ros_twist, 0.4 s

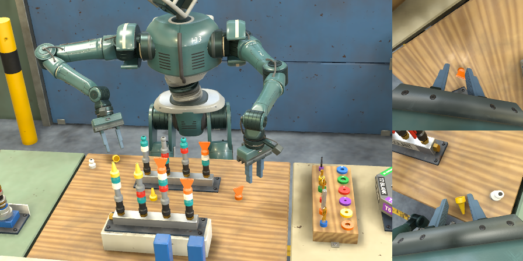R 366 -248 57, 51 27 -82, 45 -89 -1, 42. L 628 266 105, 0 -1 -100, 67 -74 1, 36. Base. Camera 2140 229 1179, -86 -8 -51, -6 100 -6

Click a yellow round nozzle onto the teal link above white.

right_twist: {linear: {x: 0.004, y: -0.005, z: -0.021}, angular: {x: 0.00, y: 0.00, z: 0.00}}
right_gripper: {position: 0.042}
left_twist: {linear: {x: 0.000, y: 0.000, z: 0.000}, angular: {x: 0.00, y: 0.00, z: 0.00}}
left_gripper: {position: 0.036}
cmd_vel: {linear: {x: 0.000, y: 0.000}, angular: {z: 0.000}}
